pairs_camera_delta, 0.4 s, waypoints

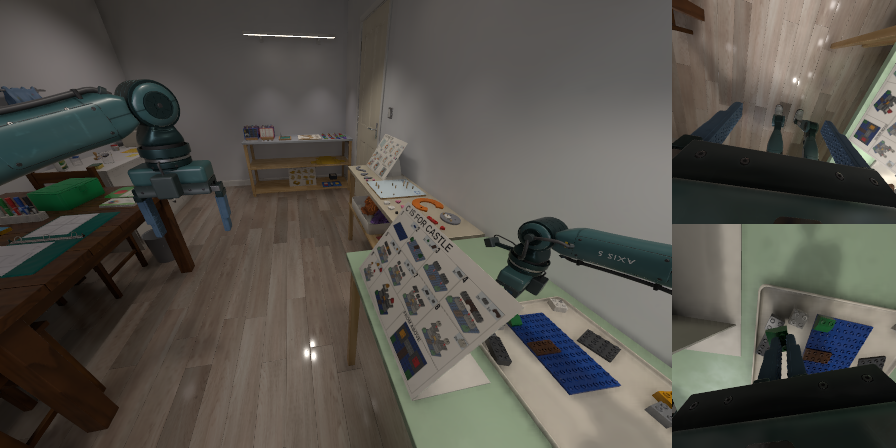R 419 199 560, 0 86 51, 84 -28 47, 9. L -274 5 433, 0 86 51, 98 -9 16, 110. Base. Camera 569, 0 -86 -51

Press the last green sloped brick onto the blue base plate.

R: position x=+21 y=+21 z=-25 rotation rx=+0.1 ry=+21.6 rz=+13.2 grip=-8 | L: position x=+0 y=+0 z=+0 | base forward=+0 left=+0 turn_left=+0.0
